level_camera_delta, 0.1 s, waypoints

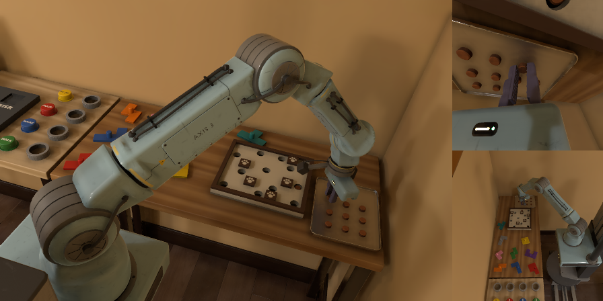R 328 696 670, 0 100 1, -22 -1 98, 15. Base. Camera 726, 5 65 76, 100 -7 0

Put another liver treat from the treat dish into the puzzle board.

R449474487499484500495
